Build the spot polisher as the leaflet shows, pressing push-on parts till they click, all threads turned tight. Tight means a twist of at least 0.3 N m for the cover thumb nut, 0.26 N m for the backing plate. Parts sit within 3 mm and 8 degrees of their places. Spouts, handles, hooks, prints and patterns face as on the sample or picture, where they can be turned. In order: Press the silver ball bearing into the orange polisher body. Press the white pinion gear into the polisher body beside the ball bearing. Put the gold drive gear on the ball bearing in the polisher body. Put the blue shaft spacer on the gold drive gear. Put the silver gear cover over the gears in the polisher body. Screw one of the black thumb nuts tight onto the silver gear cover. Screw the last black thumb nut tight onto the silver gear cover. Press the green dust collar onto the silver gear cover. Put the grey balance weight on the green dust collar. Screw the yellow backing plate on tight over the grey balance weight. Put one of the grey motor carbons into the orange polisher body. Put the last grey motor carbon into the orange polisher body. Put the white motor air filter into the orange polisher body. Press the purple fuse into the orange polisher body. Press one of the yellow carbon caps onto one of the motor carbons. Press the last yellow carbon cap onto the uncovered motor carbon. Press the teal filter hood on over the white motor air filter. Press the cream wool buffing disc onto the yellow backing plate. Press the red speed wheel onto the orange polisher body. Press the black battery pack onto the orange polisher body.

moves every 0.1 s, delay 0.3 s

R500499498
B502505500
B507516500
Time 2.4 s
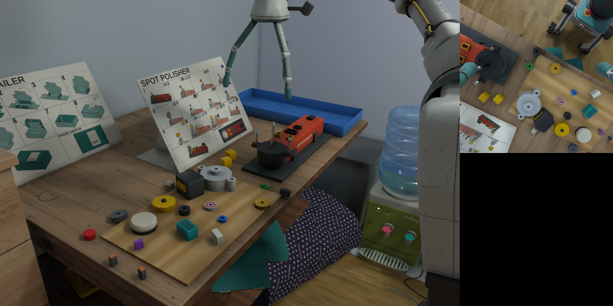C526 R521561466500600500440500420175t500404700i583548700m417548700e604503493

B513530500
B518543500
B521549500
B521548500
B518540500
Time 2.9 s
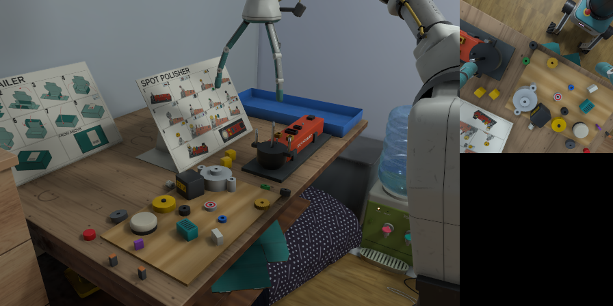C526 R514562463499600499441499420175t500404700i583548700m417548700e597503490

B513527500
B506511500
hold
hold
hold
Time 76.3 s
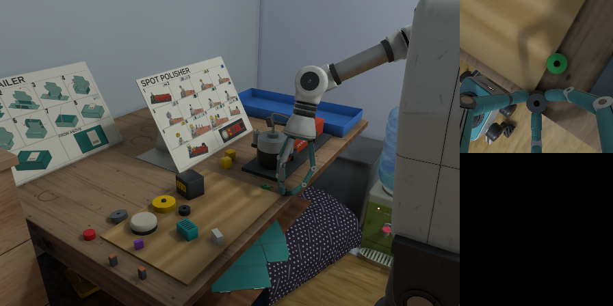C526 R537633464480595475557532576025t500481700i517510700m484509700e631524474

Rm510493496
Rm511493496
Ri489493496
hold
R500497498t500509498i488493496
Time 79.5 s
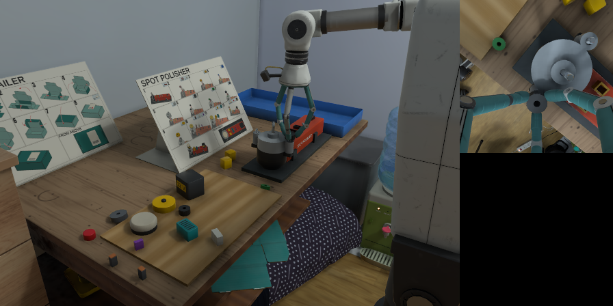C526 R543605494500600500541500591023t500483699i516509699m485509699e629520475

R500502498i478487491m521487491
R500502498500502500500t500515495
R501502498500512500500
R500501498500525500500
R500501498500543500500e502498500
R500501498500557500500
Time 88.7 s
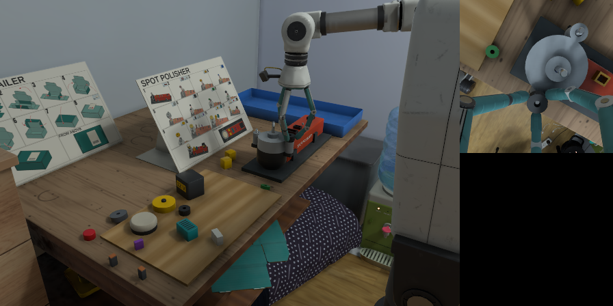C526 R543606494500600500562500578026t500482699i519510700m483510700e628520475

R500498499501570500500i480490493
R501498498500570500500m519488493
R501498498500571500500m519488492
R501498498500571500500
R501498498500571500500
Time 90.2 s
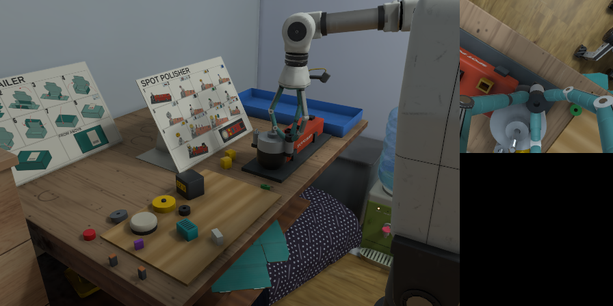C526 R543606495500600500435500424022t500483698i516508699m485507699e628520475

hold
R500498498500501500500t500507498i491495497m510494497
Rt500501500i499500500m500500501
R501498498500498500500t500499500i501501500m499501500
R501498498500491500500t500499500i501501500m499501500
R500498498500471500500t500498499i502501499m499501499
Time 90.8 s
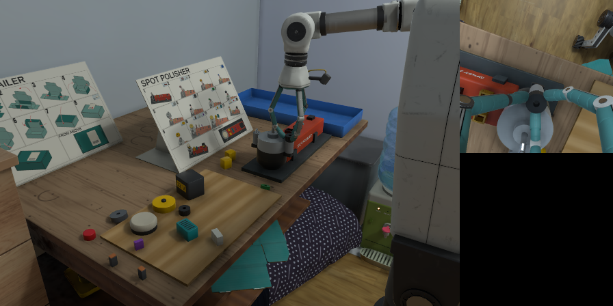C526 R543606495500600500428500430023t500482698i516508699m485507699e628520475

R500498498500451500500t500498500i502501500m499501500
R500497498500437500500
R500497498500432500500
R500496499500431500500i501501500m498502500e502497500
R500496499500431500500t500499500e501496500
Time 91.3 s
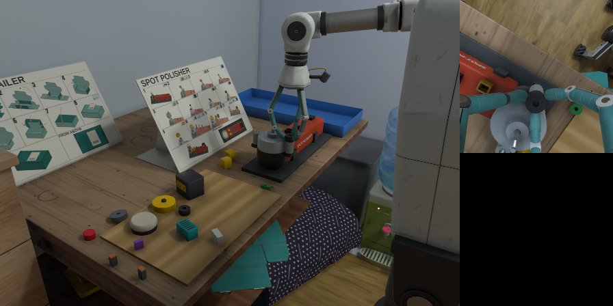C526 R543606494500600500451500413029t500479698i519509699m482509699e628520475

R500496499500431501500i501501500
R500498498500431501500t500499501
R500498499500431500500i500501501m500501500
R500499499501431500500
R500499499500431500500t500499500i500501500
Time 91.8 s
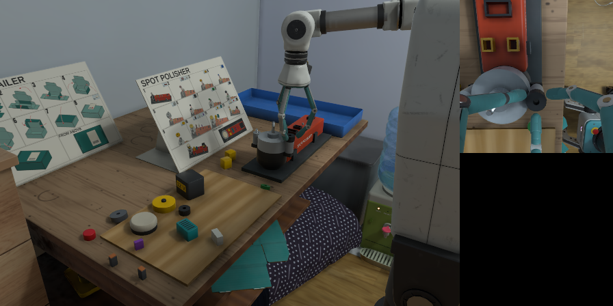C526 R543605494500600500551500414033t500477699i520511699m480511700e628519475

R501500498500431500500
R501500499500431500500
R500501498500431500500
R500501498500431500500e502498500
R500500499500434500500t500503500i498499500m503498500
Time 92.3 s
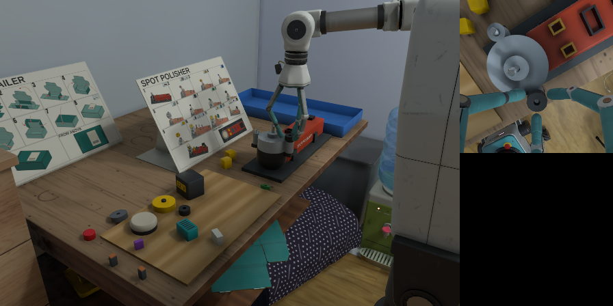C526 R543605494500600500600500502034t500476700i520512699m480512700e628519475

R500499499500448500500t500505500i496498500m505497500
R500499499500468500500t500505500i496498500
R500499498500495500500t500505500i496498500m505497500
R500498498500518500500t500505500i500499500m501500500
R500498499500541500500t500504499i495497499m506497498
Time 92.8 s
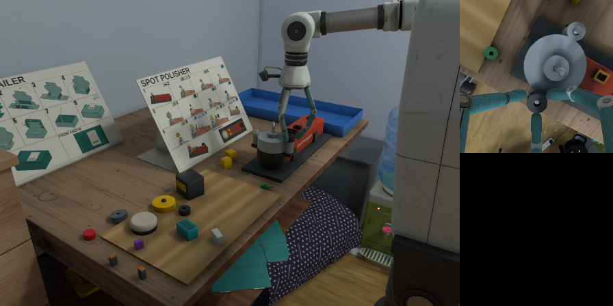C526 R543606494500600500553500585029t500479700i519511699m483510700e628519475

R500499499500557500500t500509496i486492495m513492494
R500499499500567500500t500511496i483492494m515489494
R500499499501570500500t500511496
R500498499501570500500
R500498498501570500500i484494495m513490495e502497500
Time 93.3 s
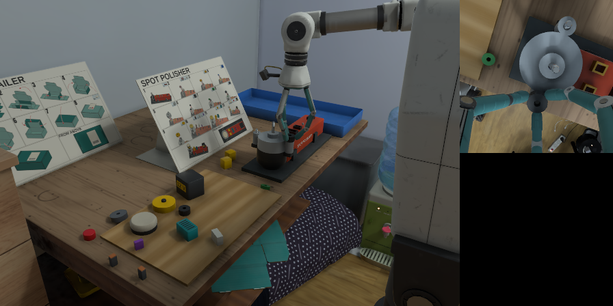C526 R543606494500600500576500565024t500482699i517509700m485510699e628520475

R501498498500570500500
R501498498500571500500
R501498498500571500500
R500498498500571500500t500512496i483494494m514490494
R500498498500570500500t500514495i482493493m517489493
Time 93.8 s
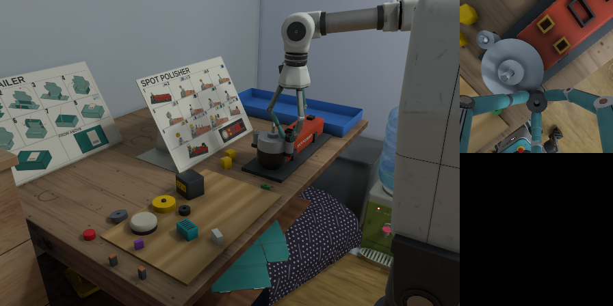C526 R542606494500600500594500465023t500483699i516509699m485509699e628519475

R500498498500570500500t500516495i480492493m519488493
R500498498500570500500i479491492m520488492
R500498498500570500500t500512496i484493494m515491494
R500498498500564500500t500504499i495498499m505497499e500497501
R500498498500553500500t500499500i501500500m499500500
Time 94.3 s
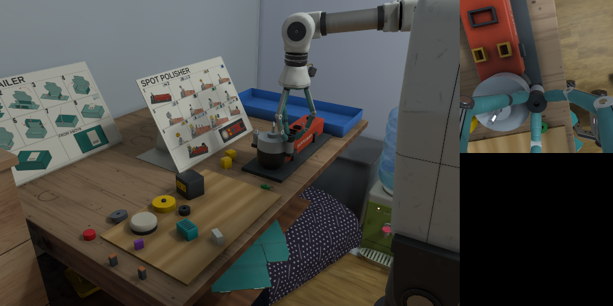C526 R543606495500600500514500401023t500482699i516509699m485508699e628520475

R500498498500531500500t500499500i501501500m499501500
R500499498500507500500t500499500i501501500m498501500
R500498498500477500500t500498500i502502500m498501500
R500498498500453500500t500498500m498501500
R500497498500438500500
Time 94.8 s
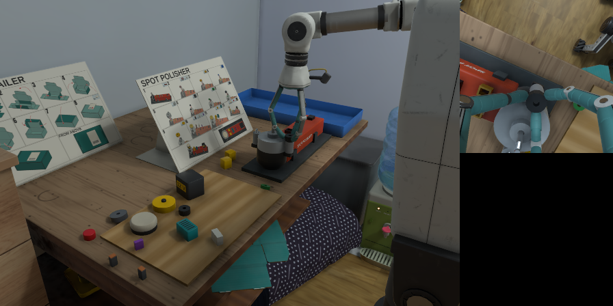C526 R542606495500600500433500425026t500480699i518509699m483509700e629519475

R500497499501432500500m499501500
R500497499501431500500t500499500i501501500m498501500
R500497499501431500500
R501497498500432500500t500499500m499501500
R501497498500431500500
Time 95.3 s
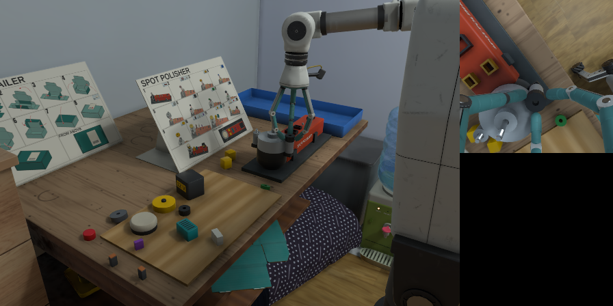C526 R542606494500600500492500400031t500478699i520511699m481511700e628519475

R501498499500431500500
R500499499500431500500e500497501
R500500499500432500500
R500499499500432500500
R500500498500431500500
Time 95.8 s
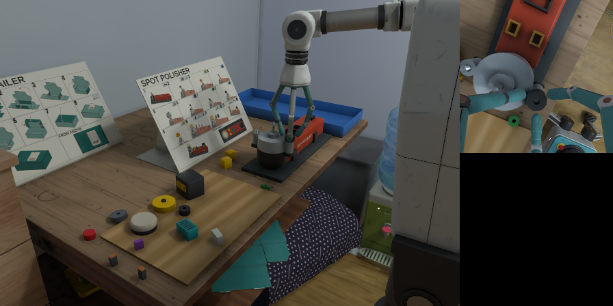C526 R543605494500600500582500443034t500477699i520512699m480512700e629520475

R500500498500431500500
R500501498500431500500
R500500498500434500500t500502500i498499500m503498500
R500499499500449501500t500504500i496498500m505497500
R501499499500468500500t500504500i496498500
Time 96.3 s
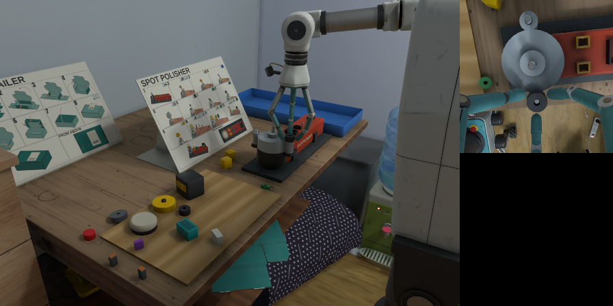C526 R543606494500600500590500543034t500477699i520512699m480512700e628519475

R501499499500495500500t500504500i496498500m505497500
R500499499500518500500t500504500i500500499m501501500
R500499499500542500500t500501500i498499499m503500499
R500499499500558500500t500506498i490495497m510494496e502498500
R500499499501567500500t500512495i481491494m517488493
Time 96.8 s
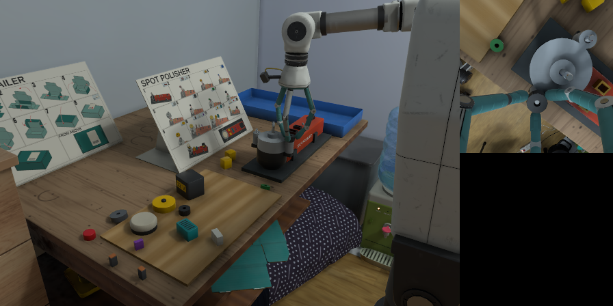C526 R543606494500600500545500589026t500481699i518510700m483509700e628520475

R500498498501569500500t500516494i478489492m520485491
R500498498500570500500i479490492
R500498498500570500500t500513496i482492494m517488493
R500498498500571500500t500510497i485494495m513489495
R500498498500571500500
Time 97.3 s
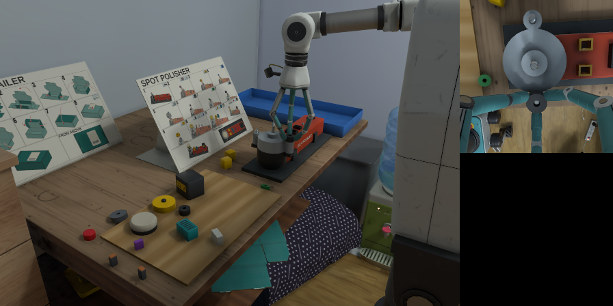C526 R543606494500600500598500518022t500483698i516508699m486509699e628520475

R500498498500571500500e502498500
R500498498500570500500i485495495m513489495
R500498498500570500500
R500498498500570500500
R500498498500571500500t500512496i484494495m514489494
